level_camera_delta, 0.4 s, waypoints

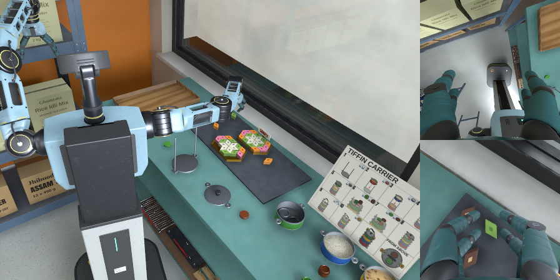R 217 1010 1572, 13 90 42, 95 0 -30, 32, tips 19 -24 131, 19 24 131, -19 25 131, -19 -24 131. L -657 644 1309, 0 100 0, 94 0 35, 112, tips 19 66 131, 19 -66 131, -19 -66 131, -19 66 131. Base. Camera 1083, 5 62 78, 100 -8 0

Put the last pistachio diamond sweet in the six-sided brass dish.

R502529502500498500500i500500500m500500500r500500500 L500500500500500500500
